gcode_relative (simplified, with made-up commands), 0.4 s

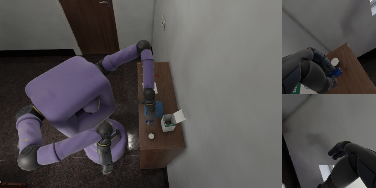R 493 -122 1222, -26 -34 -91, 89 -45 -9, 83, tips 17 -11 104, 26 92 107, 7 92 107. L 496 229 1136, -2 -1 -100, -86 51 1, 9, tips 17 -26 105, 26 -51 106, 7 -51 106. Camera 714 -84 2015, -38 41 -83, 73 68 0

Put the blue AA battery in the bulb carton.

T1 G91 G1 X0.0 Y-0.3 Z0.0
T2 G91 G1 X-0.7 Y-3.8 Z81.5 A-0.1 B-0.2 C14.9 S0.0
